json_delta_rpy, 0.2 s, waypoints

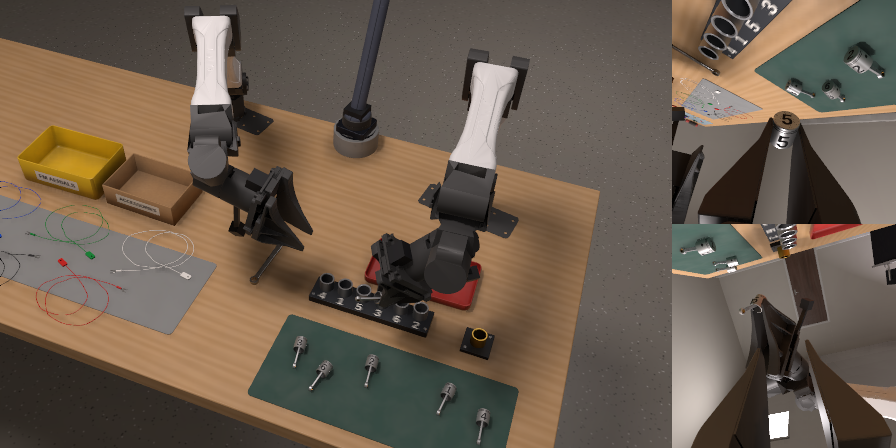R 427 136 154, -18 95 -27, -98 -17 5, 35. L 437 301 118, 33 -62 -71, 78 60 -17, 19. Camera 1105 586 1017, -61 -35 -71, -52 86 2

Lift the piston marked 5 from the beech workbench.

{"right": {"position": {"x": -0.5, "y": -1.2, "z": 9.0}, "rotation": {"roll": 4.5, "pitch": 0.8, "yaw": 0.5}}, "left": {"position": {"x": -7.2, "y": -21.1, "z": 12.9}, "rotation": {"roll": -3.2, "pitch": -4.2, "yaw": -5.6}, "grip": 0.12}}
